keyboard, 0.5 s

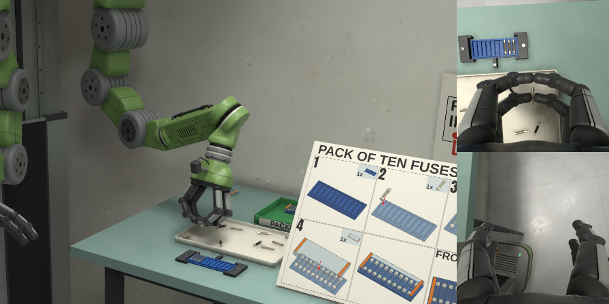R -416 533 1169, 54 82 -19, -51 13 -85, 126, tips 18 -74 147, 18 74 147, -18 74 147, -18 -74 147. L -41 546 1382, -22 92 -32, -83 0 56, 0, tips 18 7 130, 18 -6 130, -18 -8 130, -18 9 130. Base. Camera 590, 1 26 97, 100 -4 0

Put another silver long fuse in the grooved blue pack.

L> a16 s107 k6 q1 j4
